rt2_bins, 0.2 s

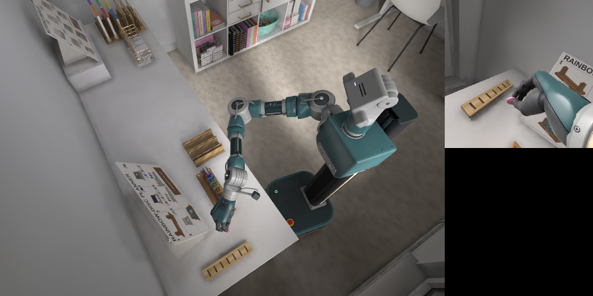R 571 119 895, 9 38 -92, 79 53 30, 0, tips 14 39 123, 23 53 125, 6 53 125, -10 42 57, -22 41 51. Base. Camera 633 310 1990, -13 -44 -89, -95 32 -1

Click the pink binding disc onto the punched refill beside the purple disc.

0 127 95 148 119 119 163 255 128 128 128 128 128 128 128 128 128 128 129 127 128 128 128 128 128 128
